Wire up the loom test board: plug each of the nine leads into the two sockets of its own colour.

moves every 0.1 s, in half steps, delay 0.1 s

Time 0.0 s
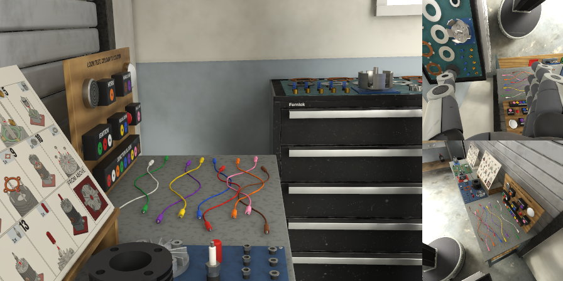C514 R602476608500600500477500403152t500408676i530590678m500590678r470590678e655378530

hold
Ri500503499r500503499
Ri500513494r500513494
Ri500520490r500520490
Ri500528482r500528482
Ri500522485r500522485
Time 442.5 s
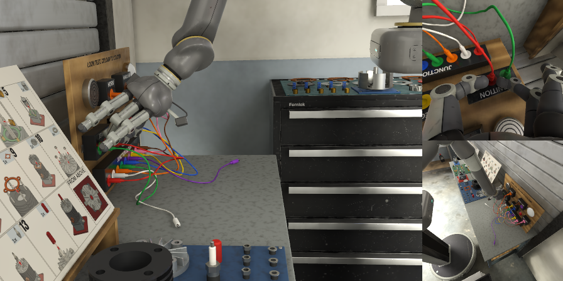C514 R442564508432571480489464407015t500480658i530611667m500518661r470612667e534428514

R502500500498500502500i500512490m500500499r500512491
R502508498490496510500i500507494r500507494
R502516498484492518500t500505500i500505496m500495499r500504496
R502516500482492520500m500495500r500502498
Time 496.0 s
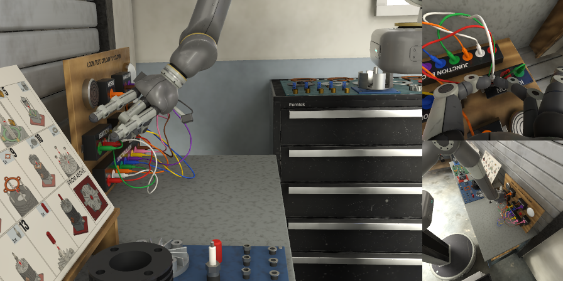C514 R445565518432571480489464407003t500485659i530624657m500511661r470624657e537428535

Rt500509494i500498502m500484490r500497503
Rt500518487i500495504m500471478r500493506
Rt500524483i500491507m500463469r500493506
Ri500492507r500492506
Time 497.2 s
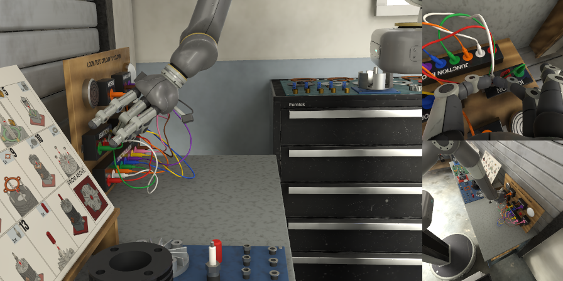C514 R445564518432571480489464407002t500485659i530602673m500511662r470602673e537427535

Ri500495502m500462468r500498501
Rt500519486i500504498m500471477r500507497
Rt500506495i500516490m500489491r500518489
Rt500497499i500526483m500504498r500522485
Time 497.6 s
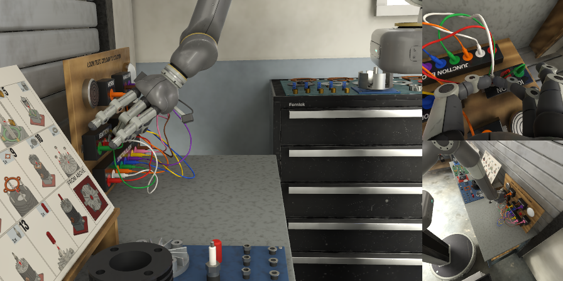C514 R445564518432571480489464407002t500485659i530603672m500511662r470605672e537427535

Rt500495499i500519487m500507498r500518487
Rt500495499i500512491m500508499r500512490
Ri500505496m500505500
Rt500499500i500503497
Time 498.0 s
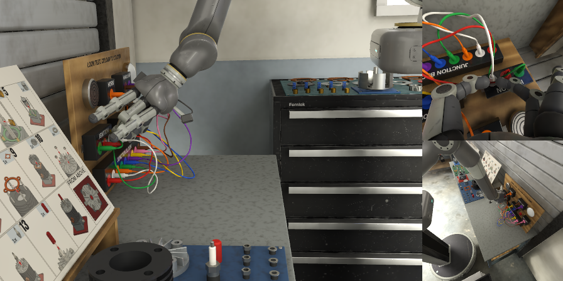C514 R445564518432571480489464407013t500481658i530623658m500518660r470622660e537428535

Rm500499500r500505496
R500502500r500505496
R500504498
Ri500503497
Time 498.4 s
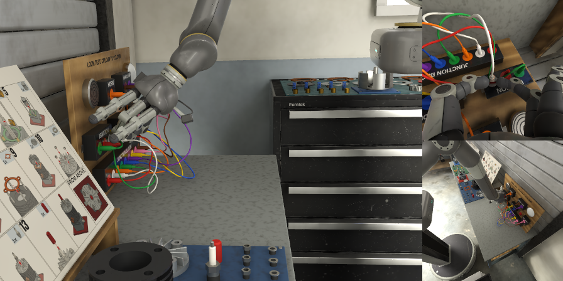C514 R445565517432571480489464407013t500481658i530620661m500517660r470624658e537428535

Ri500503497
Ri500503497
Rt500505500i500506495m500495500
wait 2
Rt500504500i500503497m500495500
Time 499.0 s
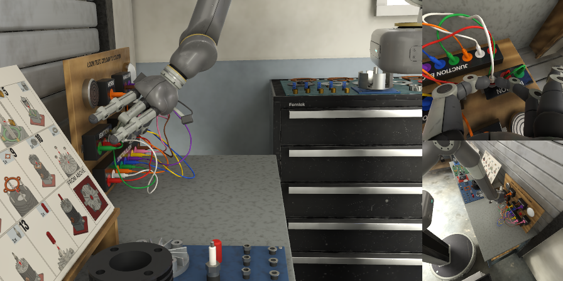C514 R445565517432571480489464407005t500484658i530623659m500513660r470625657e537428534

Rt500504500m500495500
Rt500503498m500494497r500499500
Rt500513491i500499501m500479486r500496503
Rt500521485i500496503m500467474r500493506
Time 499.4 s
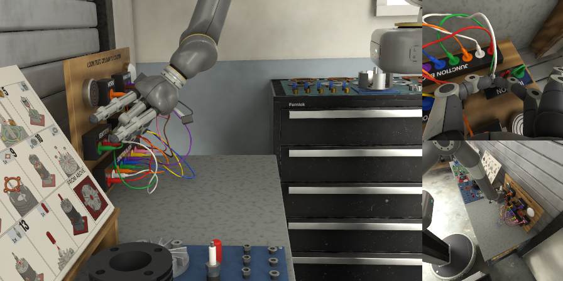C514 R445565517432571480489464407003t500486659i530621660m500512661r470624658e537428534

Rt500524482i500493506m500464470r500492506
Ri500491507r500492506
Rt500524482i500492506r500492506
Ri500493505r500492505
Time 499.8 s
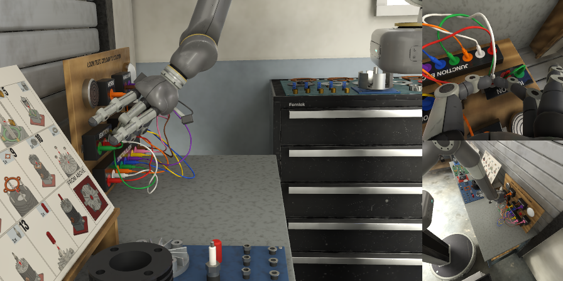C514 R445565517432571481489464407003t500486659i530614666m500512661r470615665e537428534

Ri500495504r500492505
Ri500495503m500463469r500492505
Ri500497502r500492505
Ri500499500r500492505
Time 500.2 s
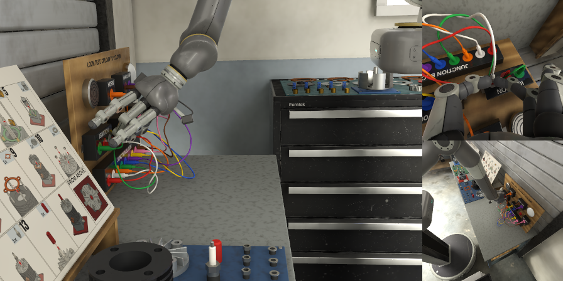C514 R445565517432571481489464407002t500486659i530606672m500512661r470606670e537428534

R500500500t500525481i500504497r500491504
R502500500
R504500500r500495502
R506500498
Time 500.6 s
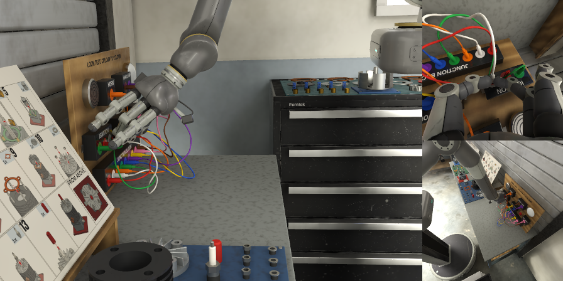C514 R445565518432571480489464407002t500486659i530602674m500512662r470596675e537428534

R508500498
R510500498
R508500500
R508500500
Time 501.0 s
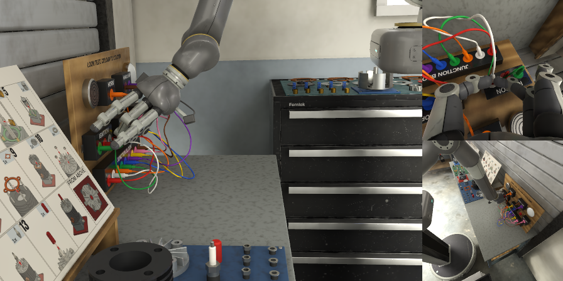C514 R447565517432571480489464407002t500486659i530602674m500512662r470595676e537427534

R510500500
R512500500
R516500500
R514500500
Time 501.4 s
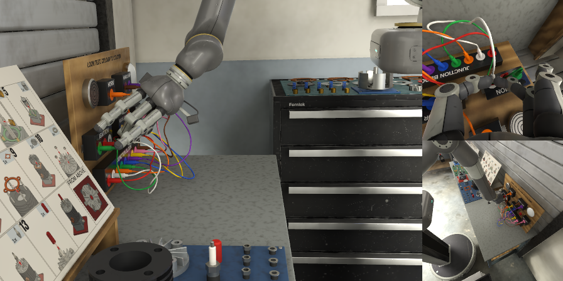C514 R449565517432571480489464407002t500486659i530602674m500512662r470595676e538426534

hold
hold
R500500500
hold
hold
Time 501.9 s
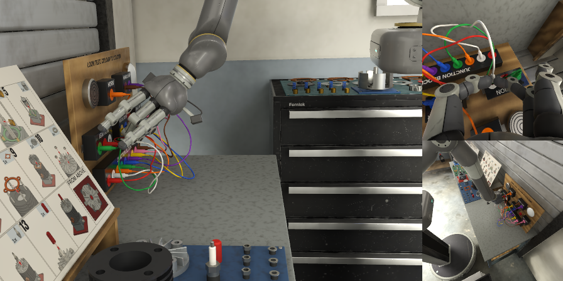C514 R450565517432571480489464407002t500486659i530602674m500512662r470595676e538426534

R506500498
R514500498500498500500
R520500498500492500500
R524500498502484498500
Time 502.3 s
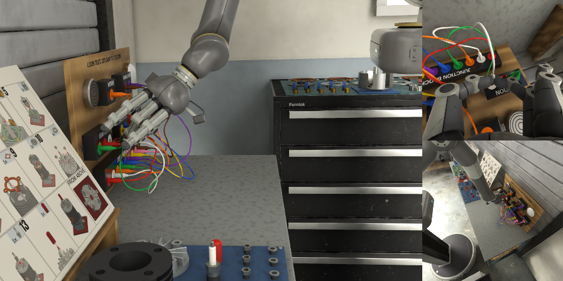C514 R453565516433571479492464407002t500486659i530602674m500512662r470595676e539425535

R524500498502476494500e517500552
R524500496502470492500e527508586
R520500498502472492500e529514592
R512500500502480492500e525518578
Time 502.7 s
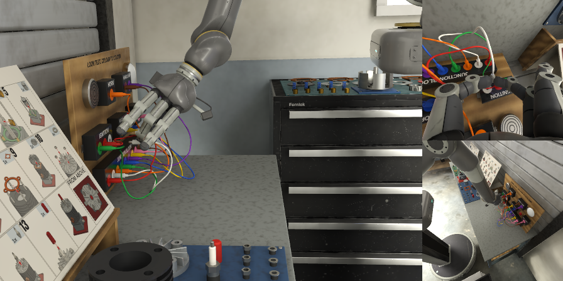C514 R458565516442575468508466406002t500486659i530602674m500512662r470595676e543426549

R510504496502484492500e523524576
R510504496502484494500e529536586
R510504500502486494500
R510506500502486494500e546584625
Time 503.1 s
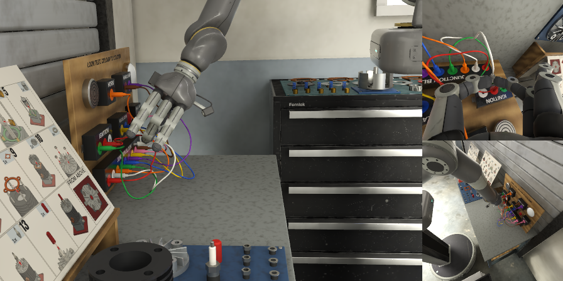C514 R461566515450578464517468407002t500486659i530602674m500512662r470595676e549433566

R506498500502484496500e558608635
R508494502502480492500
R512496500504476488500
R516502492506472488500
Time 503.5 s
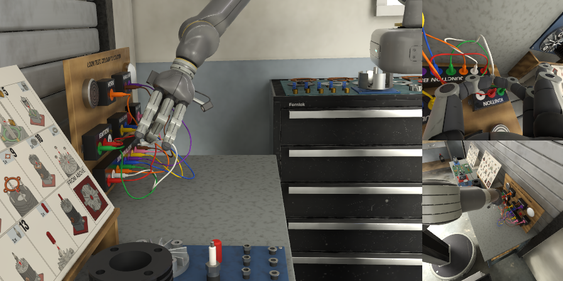C514 R463566516460582459529469409002t500486659i530602674m500512662r470595676e559454588

R518506490510466484500
R522506492512460480500
R522506490514458478500
R520504490516462478500
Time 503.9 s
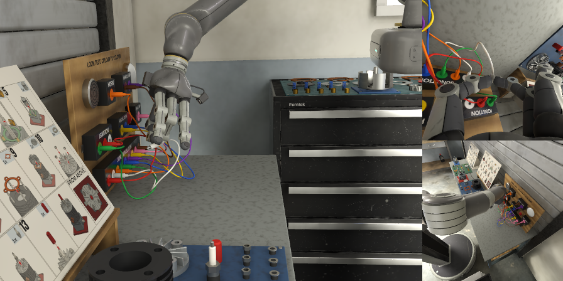C514 R468567514483590459550472418002t500486659i530602674m500512662r470595676e555460587

R516504490516466482500
R514504492516472484500
R512504494514478488500
R508502496512482490500
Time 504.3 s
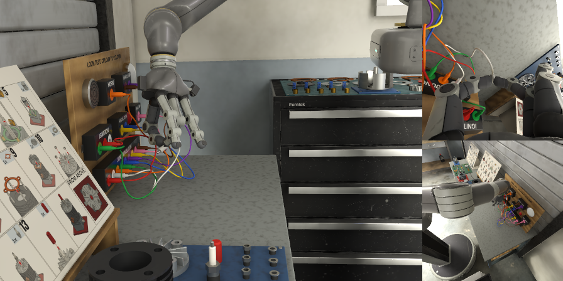C514 R472568512502594467564473428002t500486659i530602674m500512662r470595676e547458578

R506504498508488492500
R504502498506492496500
hold
hold
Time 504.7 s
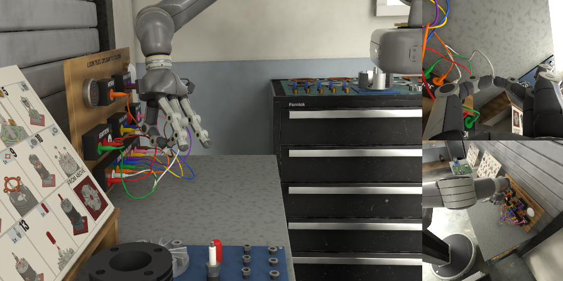C514 R473569512508596472568474431002t500486659i530602674m500512662r470595676e544457575

hold
R498498502498504500500e504508508
R494494502496508502500
R492492504494514506500
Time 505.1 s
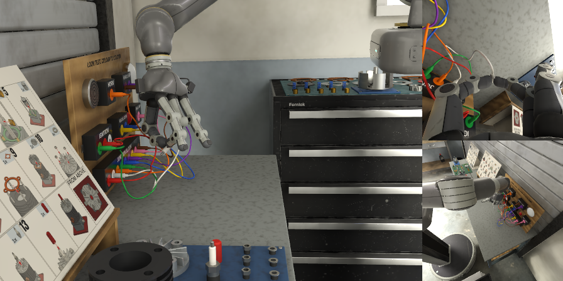C514 R472568512507595471566474430002t500486659i530602674m500512662r470595676e545457576

R490488506492522508500
R490486506488530510500
R488486508484536514500
R488486508484544518500
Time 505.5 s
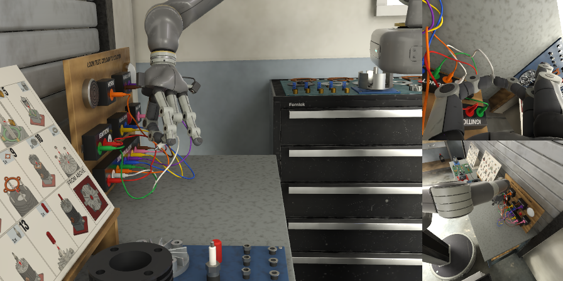C514 R469565513492592463551472419002t500486659i530602674m500512662r470595676e552457583

R486486508484550522500
R488486506486546522500e542474525
R490488504488538518500e522454498
R490492502492534516500e498422462
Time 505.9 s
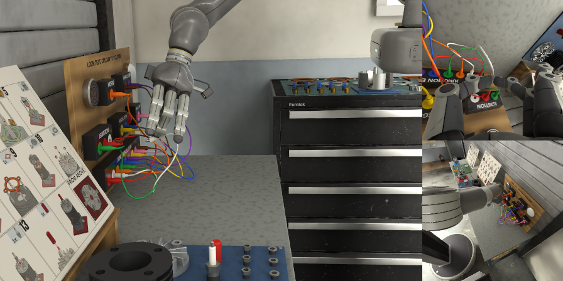C514 R466562515466585461526469409002t500486659i530602674m500512662r470595676e560450587

R492494500494528514500e485412440
R496498498496520510500e473414420
R496498500498516508500
R494496500498516508500
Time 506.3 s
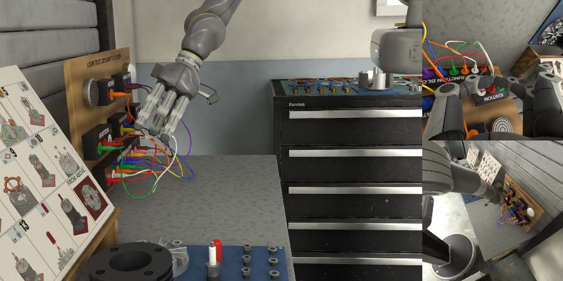C514 R464562515452581465512467406002t500486659i530602674m500512662r470595676e554431570

R494494500498516508500
R490492502498518510500
R488494504498522512500
R484494504498526514500
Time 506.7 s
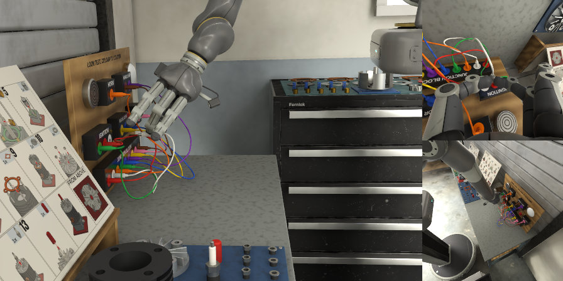C514 R462560515442576471501465406002t500486659i530602674m500512662r470595676e547421548

R482496502500524512500
R478498504502520510500
R478502504502512506500
R480504502500506502500
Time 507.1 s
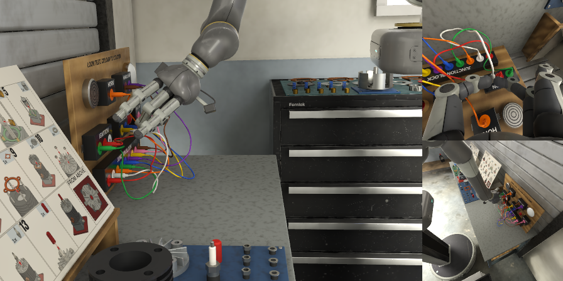C514 R457560516433571480490464407002t500486659i530602674m500512662r470595676e543420537

R488502500
R496500500
hold
hold
hold
